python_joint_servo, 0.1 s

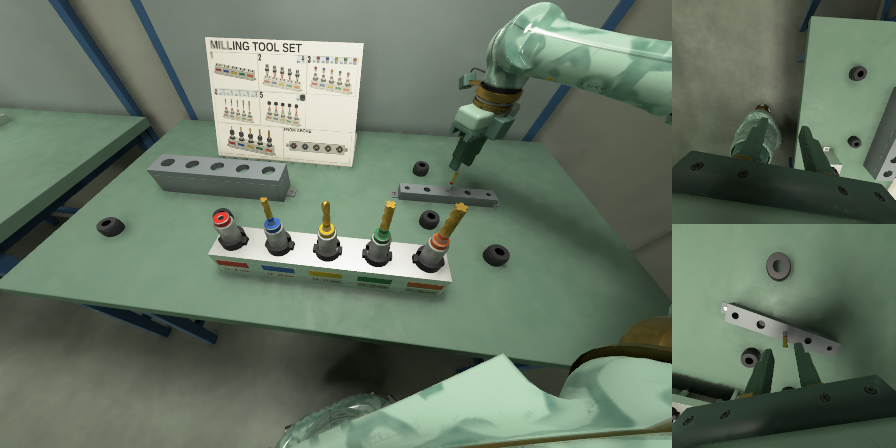R joints 126 70 -107 97 135 -113 56, 504 -426 116, 0 0 -100, 13 -99 0, 29. L joints 145 73 -103 107 -128 144 -146, 431 394 248, 1 0 -100, 81 -59 0, 43. Torso joints 212. Base. Camera 196 -24 418, 59 -20 -78, -32 -95 0
right.servo_j([2.194, 1.226, -1.872, 1.695, 2.353, -1.971, 0.970])
right.gripper.move(0.029)
left.servo_j([2.534, 1.270, -1.798, 1.872, -2.227, 2.520, -2.555])
left.gripper.move(0.043)
torso.move(0.212)
base.move(0.000, 0.000, 0.000)

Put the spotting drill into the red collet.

right.servo_j([2.179, 1.228, -1.871, 1.694, 2.337, -1.954, 0.958])
